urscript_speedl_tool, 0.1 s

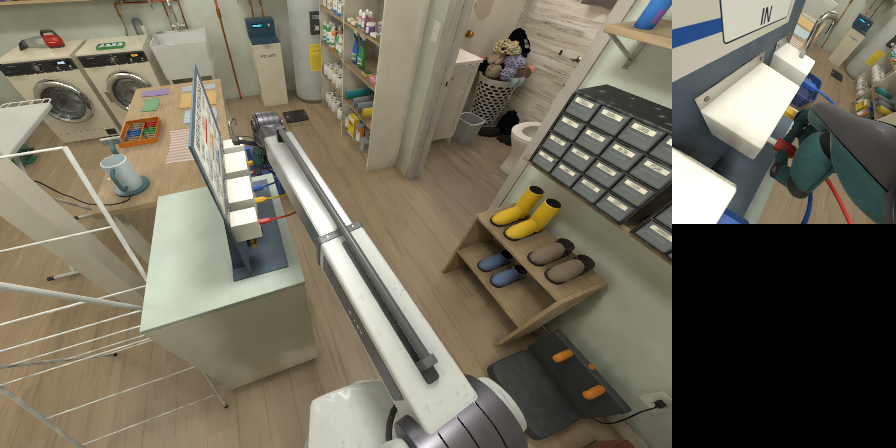R -276 585 754, -13 96 -25, -36 19 91, 0, tips 19 36 104, 19 59 104, 7 33 70, -8 29 64, -17 31 56. Base. Head 0 49. Camera 1682, 0 75 66, 100 0 0

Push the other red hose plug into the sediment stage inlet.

speedl(in_tool([0.005, 0.000, 0.001, 0.00, 0.00, 0.00]), a=5)
rq_move(254)
set_thumb([0.000, 0.000, 0.000])
set_index([0.000, 0.000, 0.000])
set_middle([0.000, 0.000, 0.000])
set_ring([0.000, 0.000, 0.000])
set_little([0.000, 0.000, 0.000])
set_base([0.000, 0.000, 0.00])
set_head([0.00, 0.00])
